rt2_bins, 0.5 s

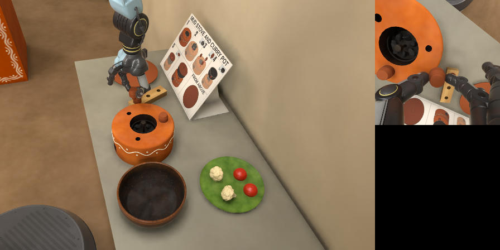R 599 -145 183, 1 3 -100, 8 100 3, 30, tips 0 -29 176, 30 96 176, 0 25 178, -30 95 176. Base. Camera -23 -756 923, 60 34 -73, 58 -81 9

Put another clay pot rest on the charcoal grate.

0 93 114 118 128 128 131 229 128 128 128 128 128 128 128 128 128 128 128 128 128 128 128
